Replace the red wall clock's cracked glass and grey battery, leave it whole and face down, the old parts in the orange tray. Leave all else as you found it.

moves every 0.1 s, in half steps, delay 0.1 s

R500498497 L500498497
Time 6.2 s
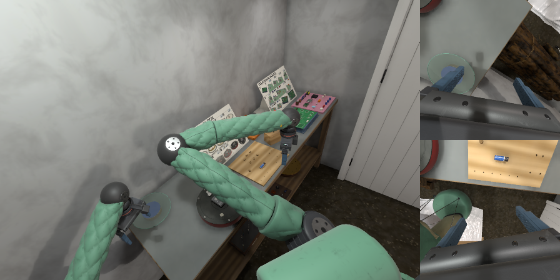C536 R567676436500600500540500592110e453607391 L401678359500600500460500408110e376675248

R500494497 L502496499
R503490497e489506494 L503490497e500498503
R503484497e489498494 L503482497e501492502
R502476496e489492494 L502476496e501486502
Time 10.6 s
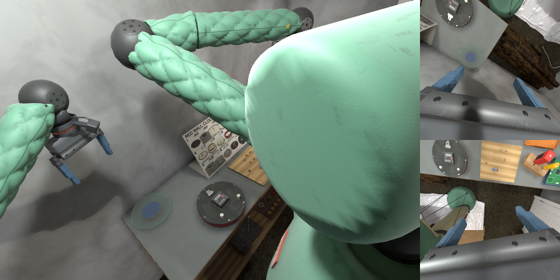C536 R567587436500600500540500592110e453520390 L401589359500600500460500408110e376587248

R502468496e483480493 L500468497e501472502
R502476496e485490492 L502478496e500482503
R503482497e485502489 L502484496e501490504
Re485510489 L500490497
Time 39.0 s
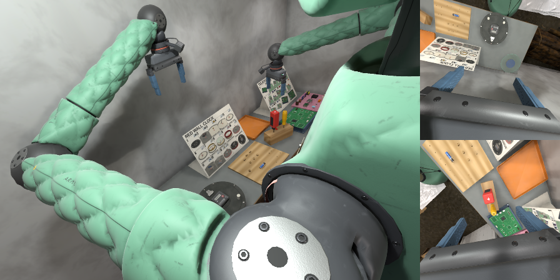C536 R577632525501600501457499590110e683541459 L454568434500600500432500427110e395565337

R505498496498498501500
R505498496
R505500496498500501500
hold
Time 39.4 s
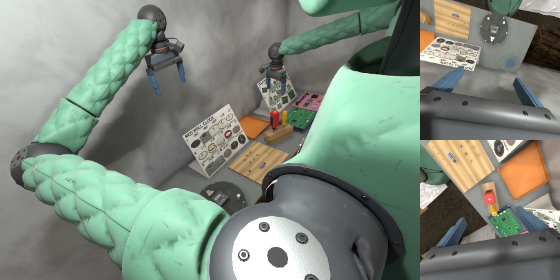C536 R577632525501600500457500590110e683541459 L454568433500600500432500427110e395565337

hold
hold
hold
R507502499
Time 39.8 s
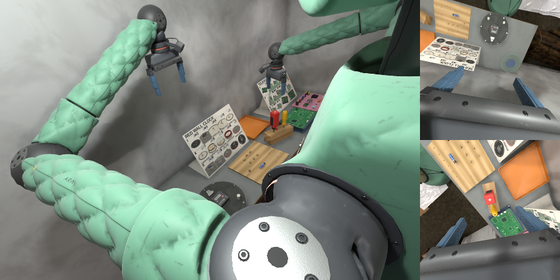C536 R577632525500600500457500590110e683541459 L454568433500600500432500427110e395565337

R508504501
hold
hold
hold
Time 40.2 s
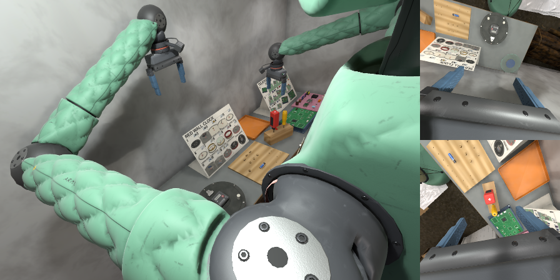C536 R577633525500600500457500590110e683541459 L454568433500600500432500427110e395565337

R507536499501498502462 L514532485504484489460e486522472
R506574500 L523566472507468478460e478556450
R503596497 L524584466509462474460
R503600500 L525588465509460471460
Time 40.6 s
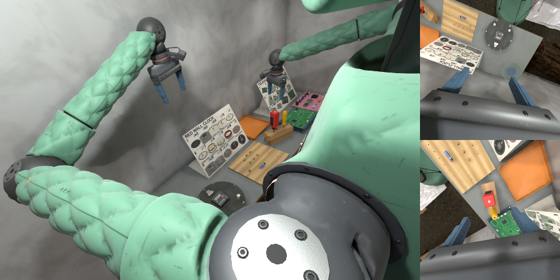C536 R577646526500600500457500590072e682549462 L457580428512599505447511416070e391575328

R506586500 L530588464509458471460
R507562499 L531586465509458471460
R507530499 L529584467509458471470
R509510498 L525586465509458471500
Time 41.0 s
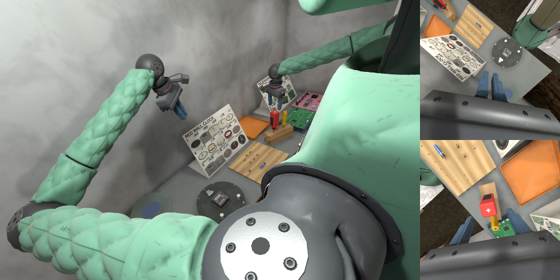C536 R577659526500600500457500590072e682558463 L462597422528594517476524406000e388592316

L525586465509460471500
L524584466509460471500
L525586468509458471500
L525588468509458471500
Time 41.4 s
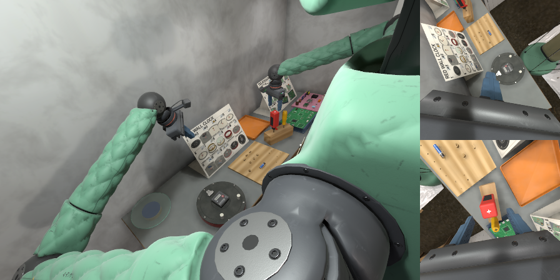C536 R577659526500600500456500590072e681559463 L466616414540585534513532406000e390613295

L523584469510458472500
L522584468510458472500
L522584468509460471500
L519588467509460471500
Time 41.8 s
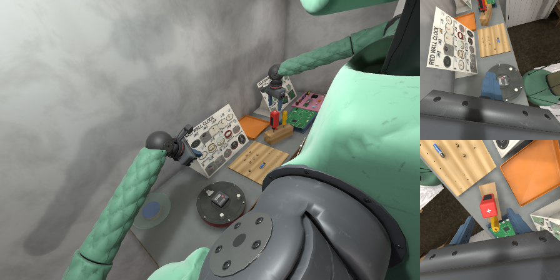C536 R577659526500600500457500590072e682559463 L470635407544572554549531418000e397633272

L517584467510460472500
L518580469510460472500e570560397
L518578469509462474500
L515572471509464477500
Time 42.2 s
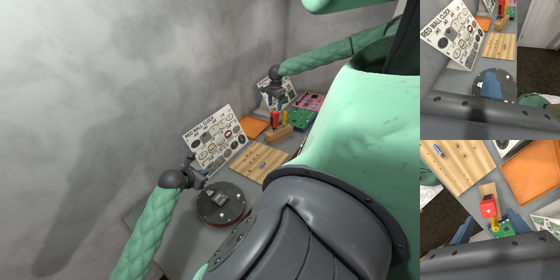C536 R577659526500600500457500590072e681560463 L473653399539558571577522439000e412649247

L515574471509464477500
L515570471507466478500
L513566473507468478500
L512560477507470481500
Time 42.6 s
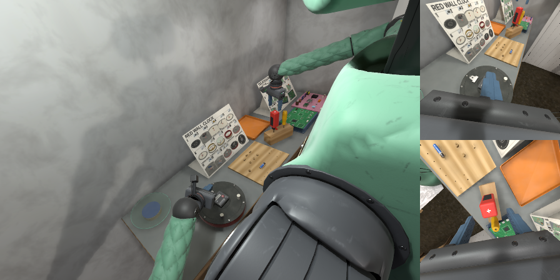C536 R577660526500600500457500590072e681561463 L476670392528547584594507465000e437664224

L510550481505474485500e602546459
L506532489502484490500e571534478
L506512498502494496500e523512499
L501502502
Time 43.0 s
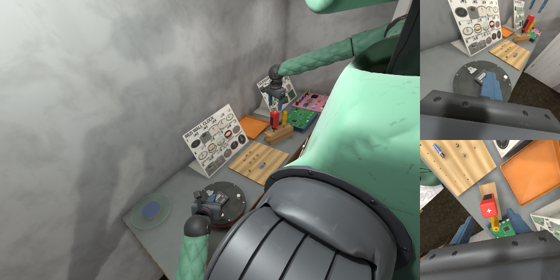C536 R578659526500600500457500590072e681561463 L477677389521543588597500477000e453671217

hold
R504500499
hold
L507498499
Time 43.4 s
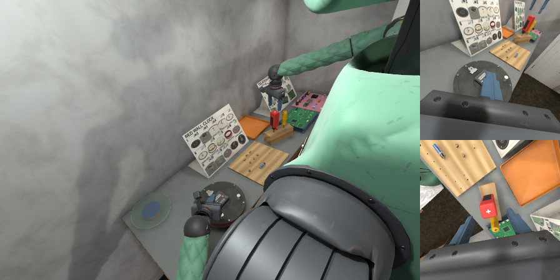C536 R577660526500600500457500590072e681562463 L476678389520542588597500478000e454671216

L508496501
L508498501
hold
hold
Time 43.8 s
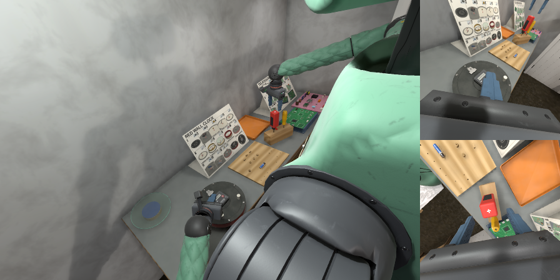C536 R577660526500600500457500590072e681562463 L477677389520542588597500477000e455671216

hold
R506528498500500503500
R506558495500502503500
R507576496
R504580499
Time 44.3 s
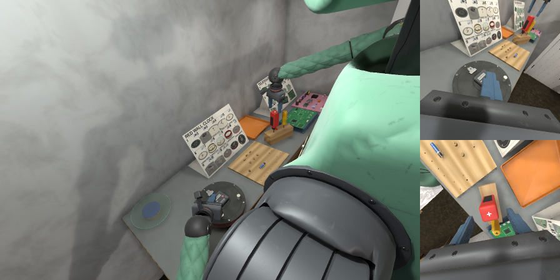C536 R577668525499600500457500590072e681569463 L477677389520542588597500477000e455672216

R504578499501500502500
R504568499
R504548499
R503532497
